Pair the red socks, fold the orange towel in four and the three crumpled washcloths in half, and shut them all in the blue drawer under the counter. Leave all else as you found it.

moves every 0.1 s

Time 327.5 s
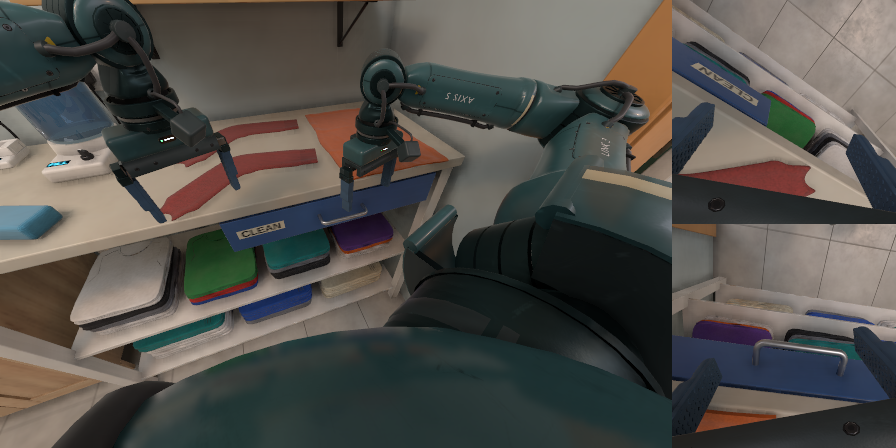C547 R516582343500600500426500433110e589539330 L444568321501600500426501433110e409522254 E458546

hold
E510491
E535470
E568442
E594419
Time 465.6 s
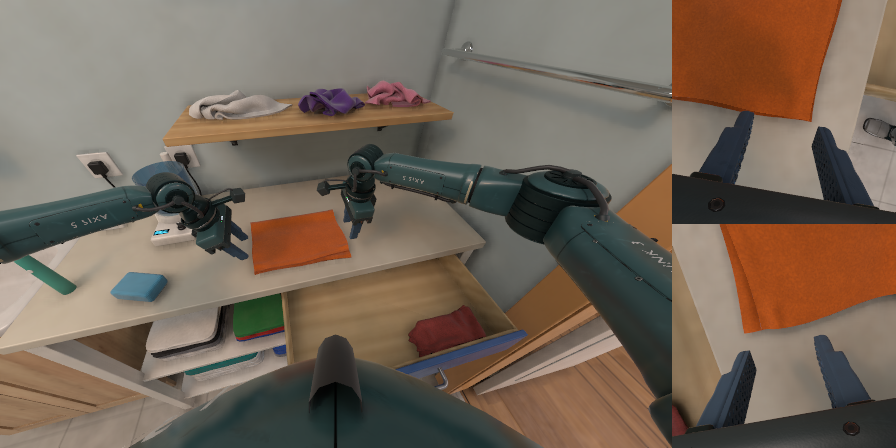C543 R510615363490599512475486596050e573554310 L441616345530593521526514404050e377553276 E500543

R500500498501504501500 L500500503501503502500
R500500497502508503500 L499500507502506504500
R500501495502513504500e510498498 L500501511504510506500
R499501494503516505500 L500501514505512508500
R498501493504517505500 L501500515505513508500
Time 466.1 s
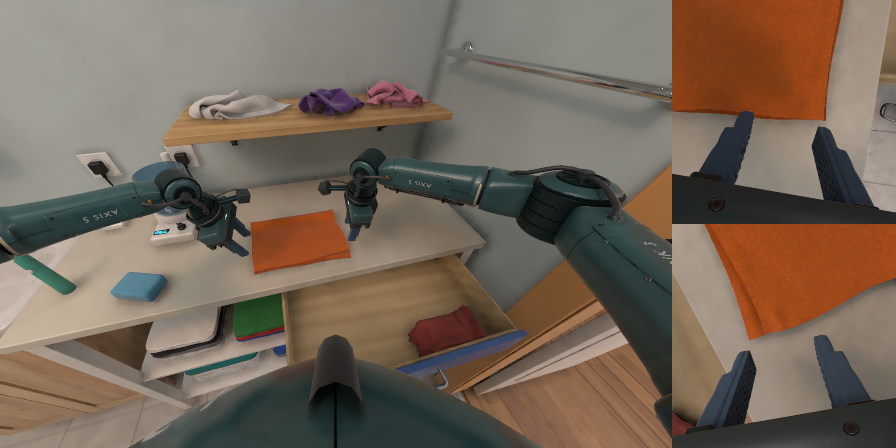C543 R510615361487598517492482598050e577553309 L441616349525594522512520403050e380553279 E500543

R498501492504517505500 L501500516505513508500
R496501492503517505500 L502501516506514509500
R495502493503518505500 L502501516506514509500
R494503494504518505500 L503501516505513508500
R494503494504517505500 L504501516505513508500
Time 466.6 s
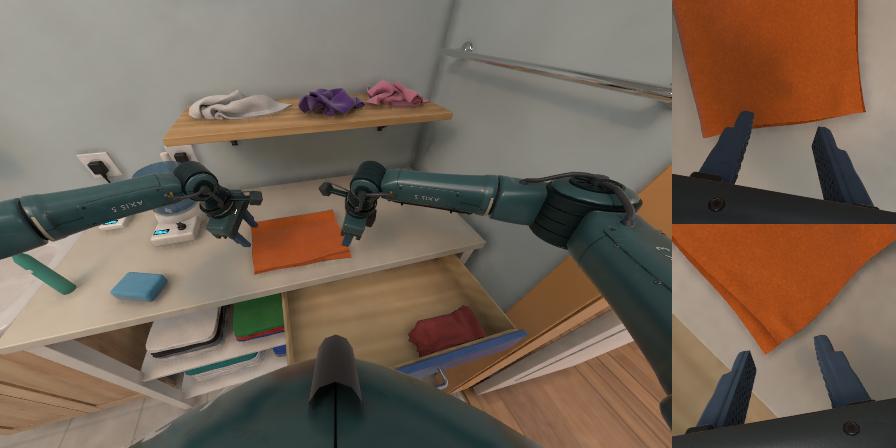C543 R508615358486595529525475594050e581554307 L442616357517595526484529406050e385552286 E500543

R494502495503517505500 L504501516505513509500
R493502496503518505500 L504501516506513509500
R492502496504518505500 L505502516506514508500e511496511
R492503497504517505500 L505502517505514508500
R491503498504515506500 L506501517504514509500
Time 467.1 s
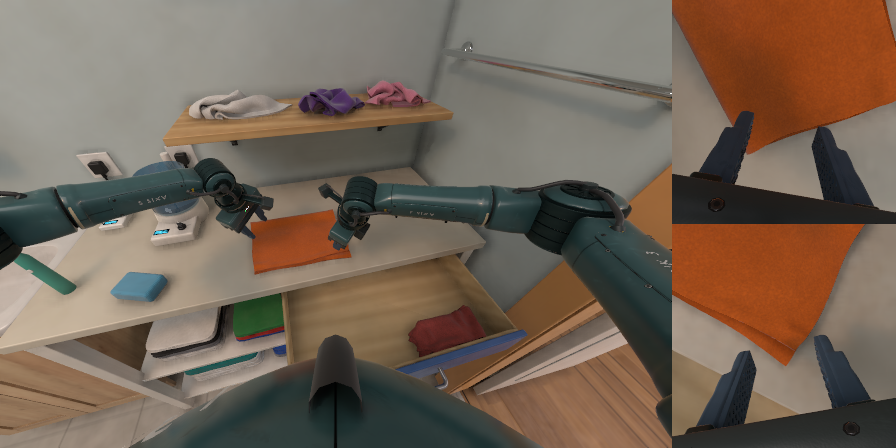C543 R504617356488591539555473579050e579557307 L444617366509594533457533416050e391551292 E500543

R490503499504514508500 L506501516503514510500
R488502498504513509500 L505502516502515510500
R486503497504512509500 L506503516501515510500
R484503497504512509500 L507503516501515511500
R483504497505512510500 L508503516502515511500
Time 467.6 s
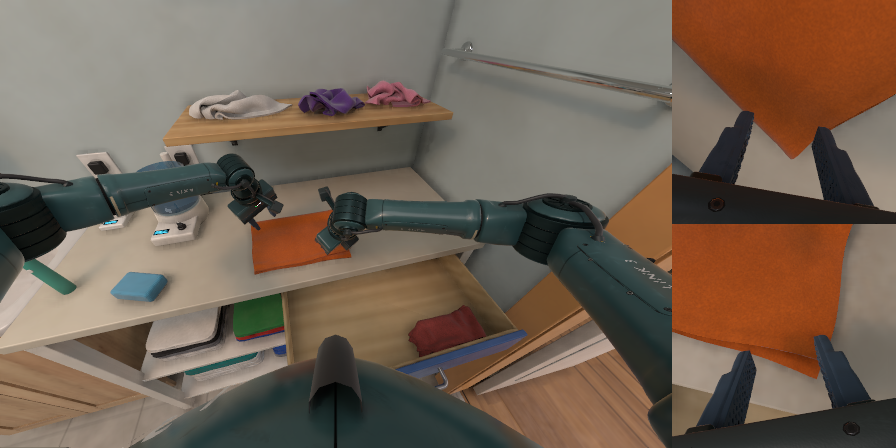C543 R498618355485586549576478561050e577563307 L447619375501594534431525433050e400551299 E500543

R482504497505512510500 L509504516502515511500
R481505496504512509500 L510505517502515511500
R480505496504512509500 L511505517502515510500
R480506497505512509500 L512506517501514510500
R479508496505512510500 L514507517501514511500
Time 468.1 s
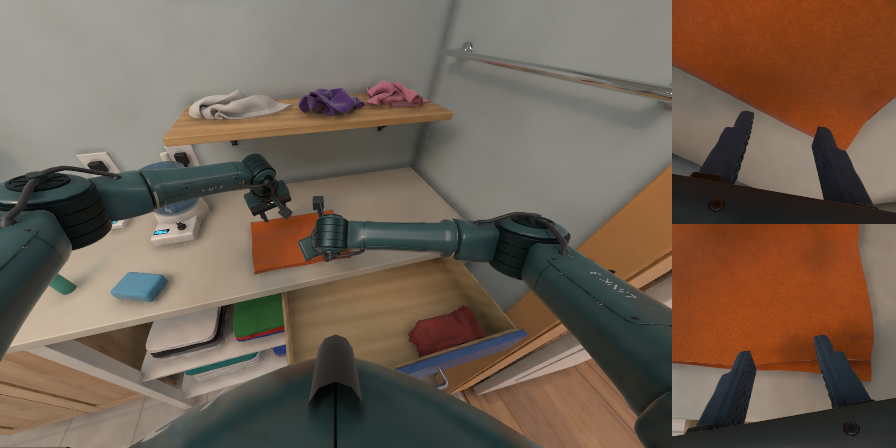C543 R488621353483578560590488541050e570571306 L453621383493592538412512455050e412552305 E500543

R479509496504511509500e480515497 L517509518502515511500
R479513498503509508500e479513497 L518513517502512508500
R479516502501507506500 L519516514501509505500
R482516503500505505500 L516515511500506503500
R488511503500503503500 L512512508500504502500
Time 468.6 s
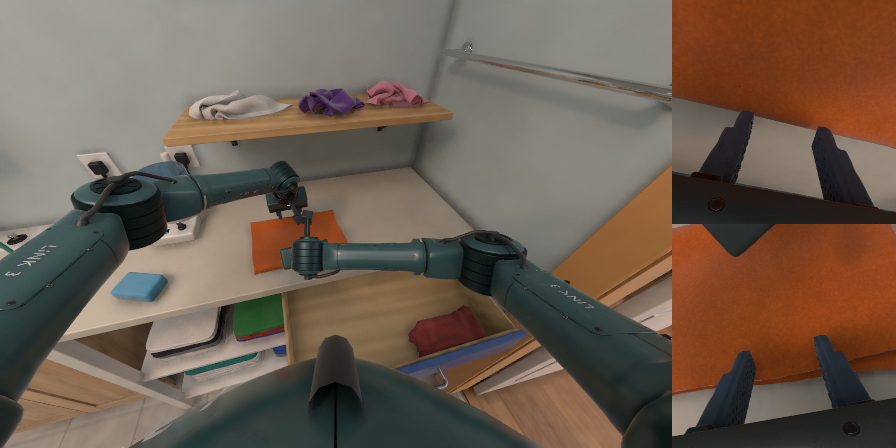C543 R477628353483573566596499526050e559578304 L462628391489590541404500473050e427556309 E500543

R494506501 L507506504
hold
L500500500
hold
hold
R500501501 L500502500
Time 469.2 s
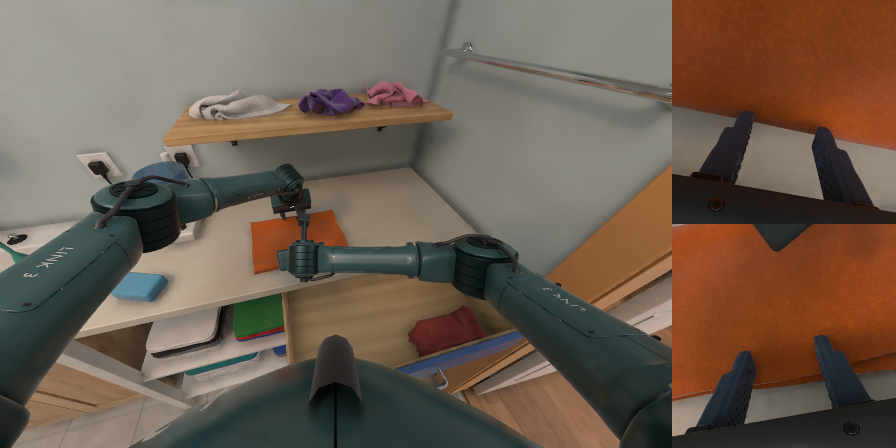C543 R475630353482573566597500526050e557579304 L464630392489590542403499475050e430558309 E500543

R500503502e498496502 L499504500501500500500
R500504502500501500500e498493503 L500506501
R500503502e499493503 L500506501
R499503501e498496502 L500506501
R499503501 L499505501
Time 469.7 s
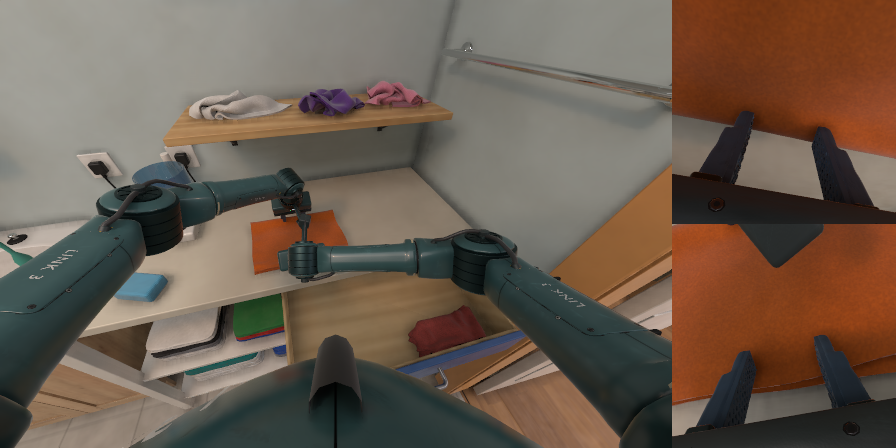C543 R475631354483573566597500525050e556577305 L463632393489590543403500475050e431559309 E500543

hold
hold
hold
R500501500 L500501500
R500503500 L500503500
R500504500 L500504500500500499500
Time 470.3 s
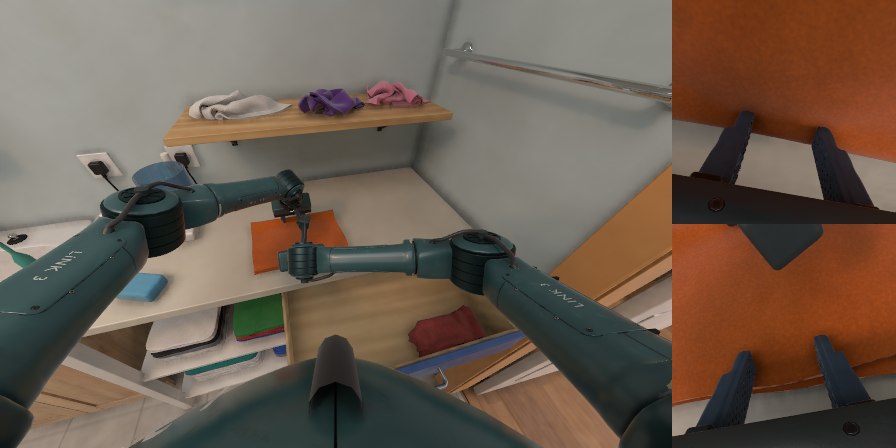C543 R475632354483573566597500525050e556577305 L463634393489590543403500475050e431560309 E500543

R500504500 L500504500
R500504500 L500504500
L500505500
R500504500500500500500
L500504500
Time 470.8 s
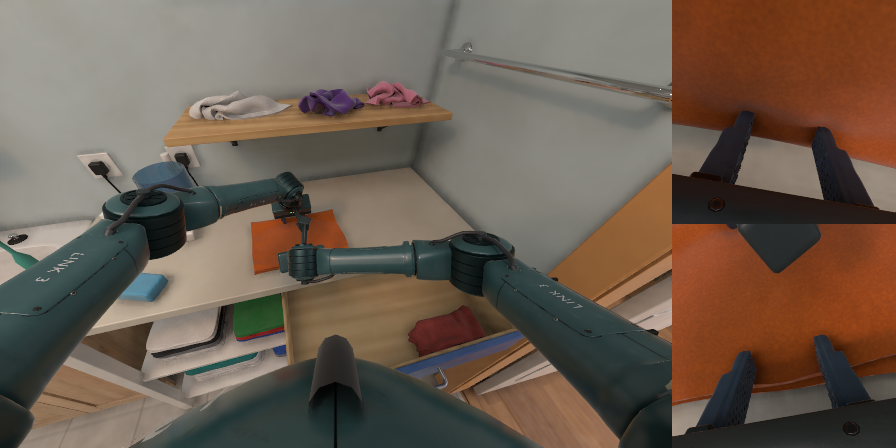C543 R475633355483573567597500525050e556578305 L463635393489590543403501475050e431561309 E500543

hold
R500504500
L500504500
L500505500
hold
R500505500
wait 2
R500504500499500500491 L500505500499500500491
hold
R500505500
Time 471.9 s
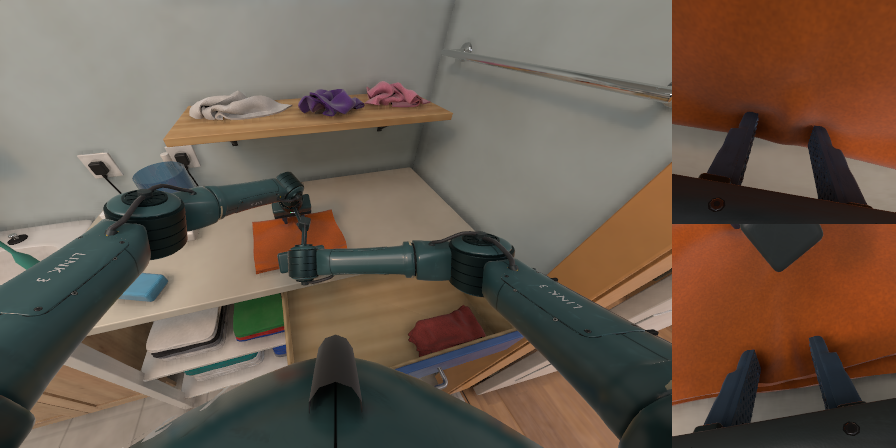C543 R475633355483572567597500525041e556578305 L463635393489590543403501475041e431561309 E500543

R500505500499500500491 L499505499500500500491
hold
R500505500499500500491 L499505500499500501491
hold
R501505500499500499491 L500505500499500500491
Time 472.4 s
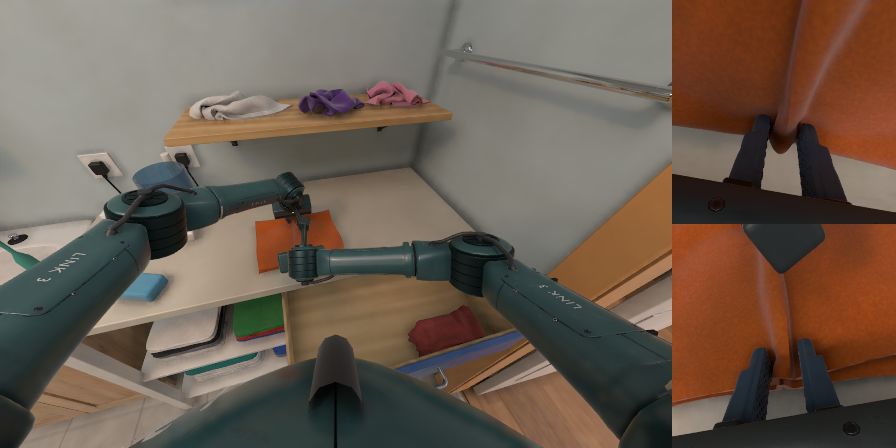C543 R475633355483572567597501525024e556578305 L463635393489589543403500475024e432561310 E500543

hold
R501505500499500500493 L499505500499500500493
hold
R501505500499500500496 L498505500499499500495
hold
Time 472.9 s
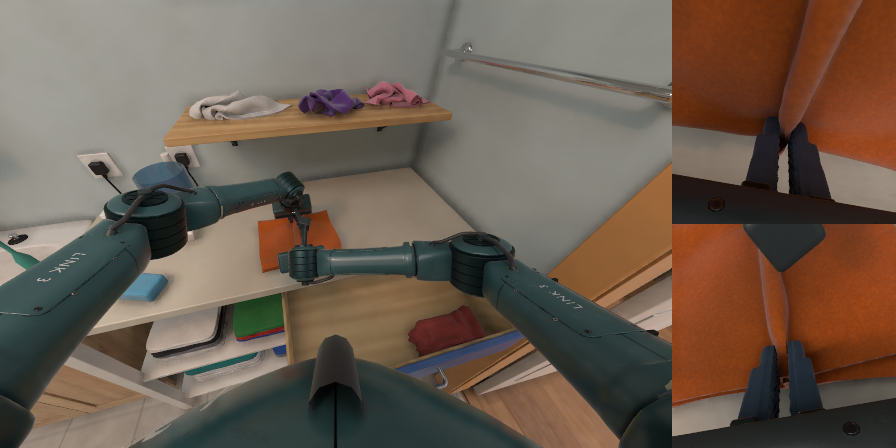C543 R475633355482572567597501525009e556578305 L464635393489590543403501475009e431561310 E500543

hold
hold
R501505500499500499496 L498505500500500501496
hold
R501506500
hold
R501505500
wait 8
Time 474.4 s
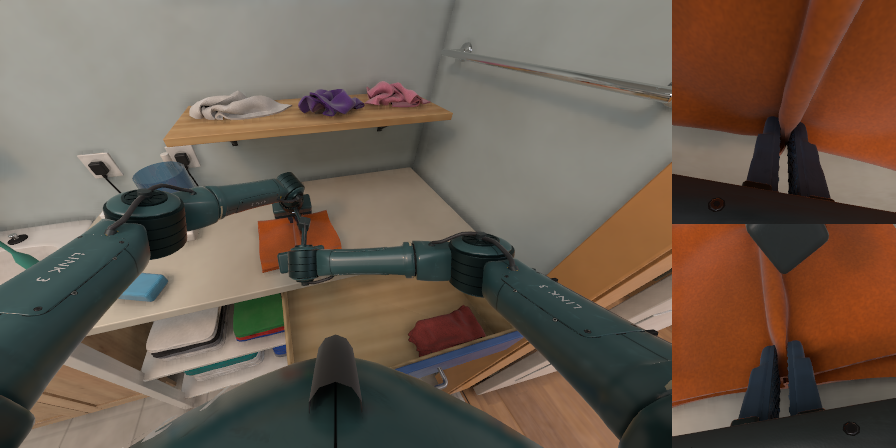C543 R475633355482572567597500525009e556578305 L464635393489589544403501475008e431561310 E500543

R501498499 L499497499
R501489498498499499500 L499488498498499500500
R501477497498498499500 L499477497498498500500
R502468496498498500500 L500468496499498500500
R502466494499497500500 L501464494500497500500
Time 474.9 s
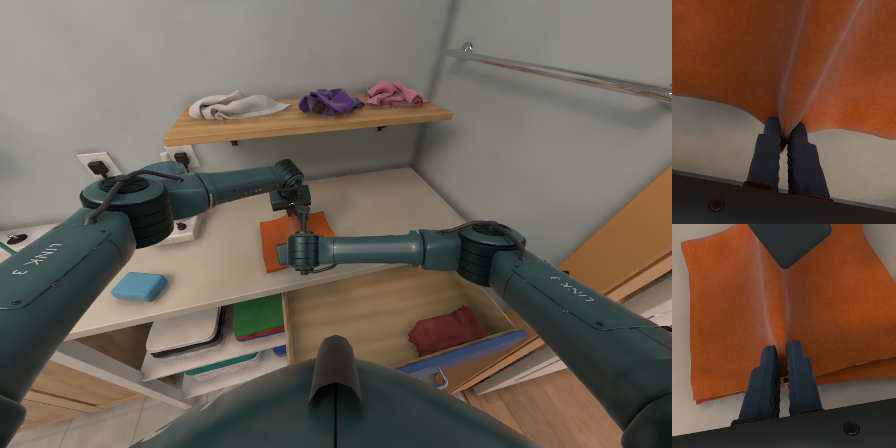C543 R476622353481574565596500527008e558574306 L464624391488590542404500473008e428556310 E500543

R503466493499496500500 L501465493499496500500
R504467491499495499500 L501466491499495500500
R506467490498495499500 L501467489499494500500
R508468489498494499500e515480504 L500469486499494500500
R511470488498494500500e518480503 L500470485499493500500
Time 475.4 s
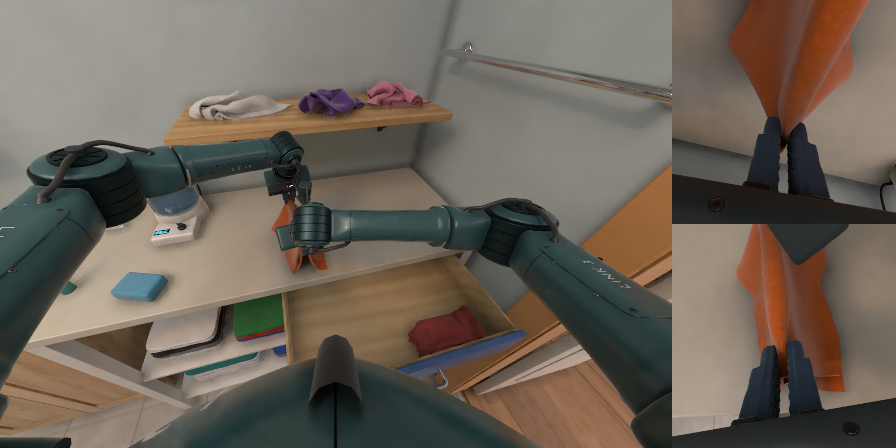C543 R479605347476575561593500536008e565565309 L464607385485591539407500464008e423546309 E500543

R512476488498492500500 L500475482499491500500
R513484488498489499500 L501482480499489500500
R513490490499486499500 L500490480499486499500
R513495492499485499500 L499495481499485499500
R514497493498485499500 L498498481499485499500
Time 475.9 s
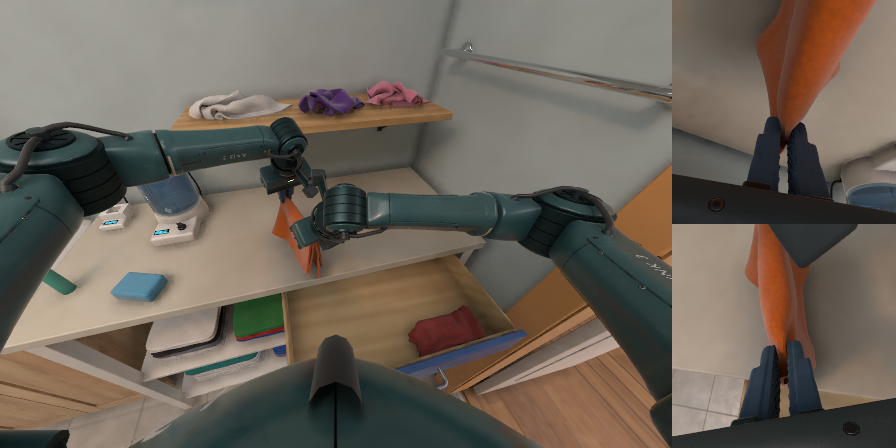C543 R485599342465577553583499556008e577559308 L464600375478592534417500445008e420540308 E500543

R515498493498485499500 L498498481499485499500
R515498494499485499500 L498498480499485499500
R515498495499485499500 L498498480499485499500
R516498495499485499500 L499498480499484499500
R516499495499485499500 L499499480498484499500
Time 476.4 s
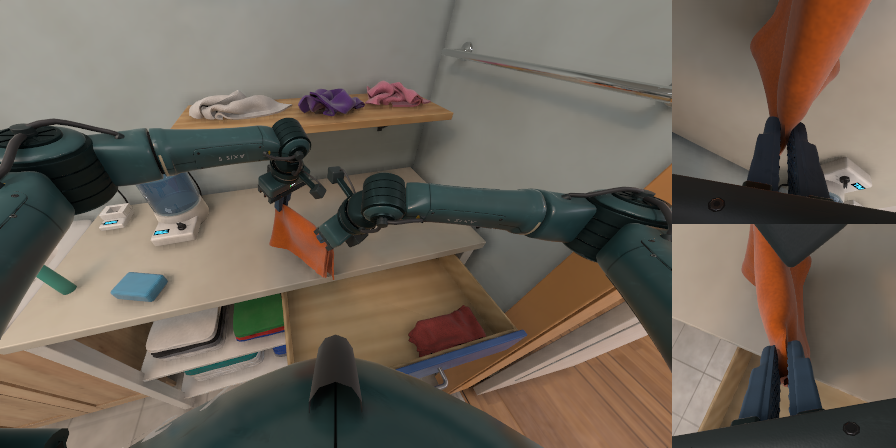C543 R494597339454579540565499576008e590557303 L463599365472593525435501424008e418539307 E500543

R516499496498485499500 L500499479498485499500
R515499497498485498500 L500500479499485499500
R514500497499485498500 L502500479499485499500
R513501497499485499500 L503500480499485499500
R513501499499485499500 L505500479499485499500
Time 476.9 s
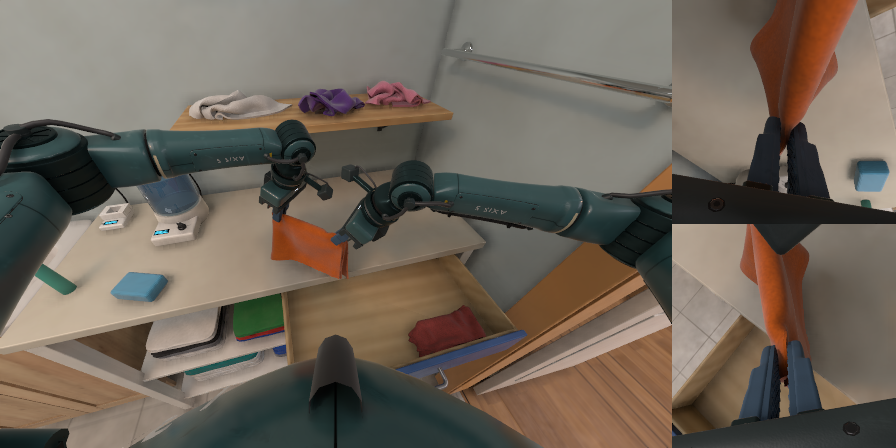C543 R501597337448581525543500590008e599555298 L464599354468594515457500410008e417539307 E500543

R512501499499485499500 L506501478499485499500
R511502499500485499500 L507502476500485498500
R512504499500485499500 L507503475500485498500
R512505499500485498500 L508504474500485499500
R512505500500485498500 L509505475499484499500
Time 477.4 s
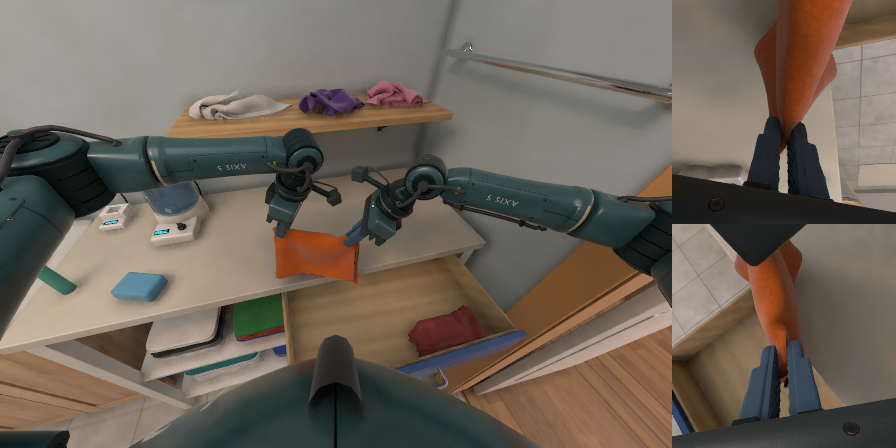C543 R507599336445583510517500599008e603555296 L468600341468595506482501402008e417540307 E500543

R512506500500485499500 L509506475499485498500
R511507499500485499500e501501499 L509507476500485498500
R510508498500485499500 L508508477500485498500
R508508499500485498500 L508508480500484498500
R506510498500485498497 L506509483500484498497
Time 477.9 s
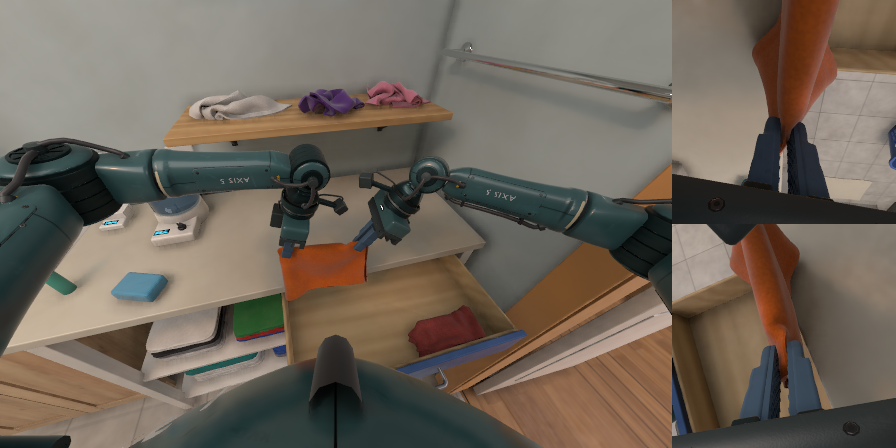C543 R512603336446584495490500600008e603557295 L472604329471596497510500401008e417544307 E500543

R504511498500485499497 L505511486500486498497
R503519497500489499497 L504518489500490499497
R502527497500493499497 L503527491499493499497
R501533497500497499497 L502532493500496499497
R501534498501498499500 L501534495500497499497
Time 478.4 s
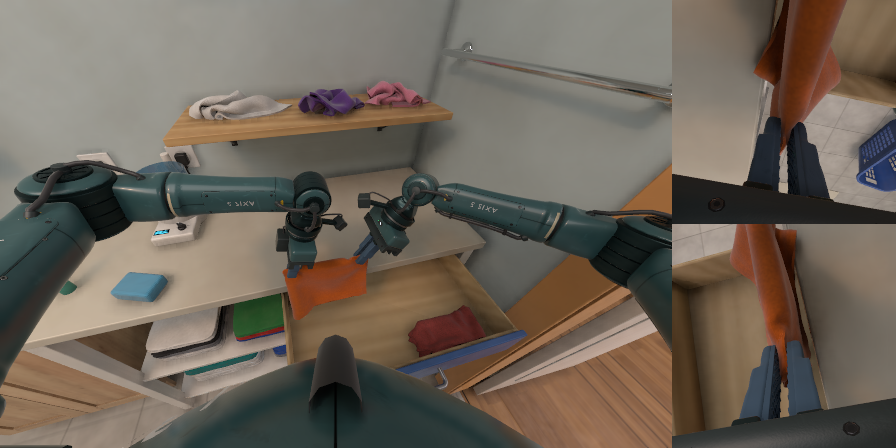C543 R513615335449585487476500597008e600562296 L474616324473596493524500403008e417550307 E500543

R501531498 L500531497500498499497
R500526498500499499500 L500526499500499499497
R500520499500499499497 L500519500500499500497
R500514499 L500514500500499500497
R501508499 L500507500500499500497
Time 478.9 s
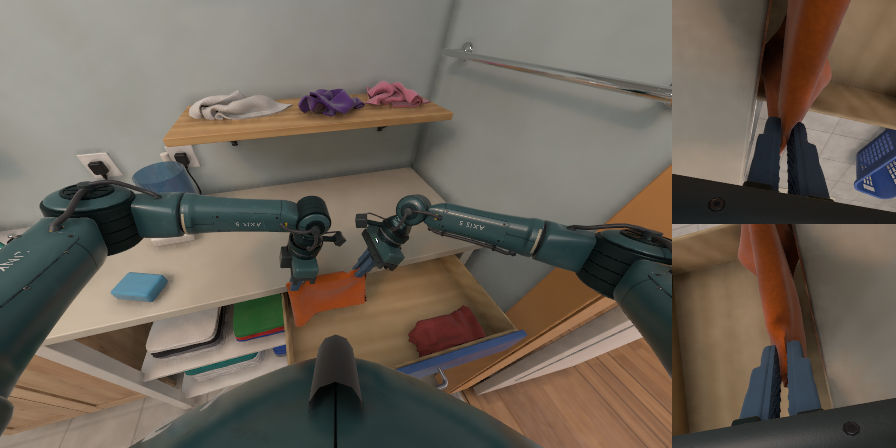C543 R513626334450585487475500597008e598568295 L474628324474596492525499403008e418557307 E500543

L500503499500500500497
L500500500500500500497
hold
hold
hold
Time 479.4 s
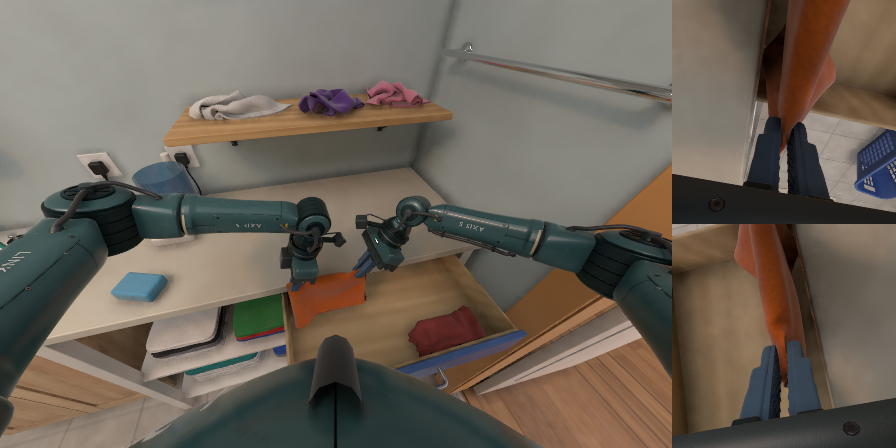C543 R513627334450586487475500597008e598568295 L474628324474596493525499403008e418557307 E500543

hold
hold
hold
hold
hold
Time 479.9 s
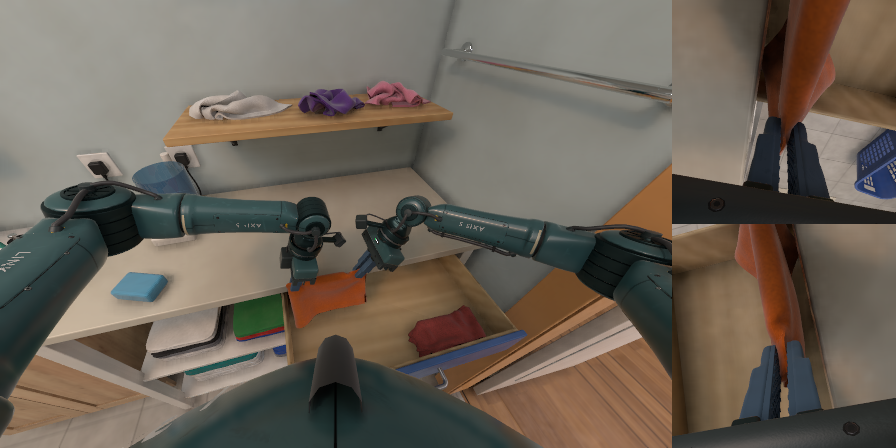C543 R513627334450586487475500597008e598568295 L474628324474596493525499403008e418557307 E500543

hold
hold
hold
hold
hold
